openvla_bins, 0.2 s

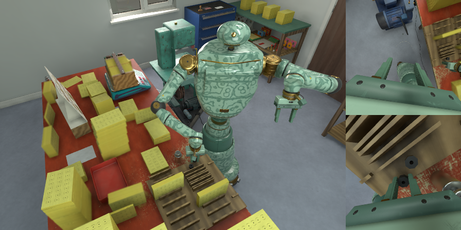R 137 284 1329, 5 73 68, -100 8 -1, 27. L 546 23 1039, 2 88 48, -100 -3 9, 58. Base. Camera 1156, -4 -73 -68

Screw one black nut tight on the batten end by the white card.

126 102 103 128 123 124 1 128 128 128 128 128 128 135 128 128 128
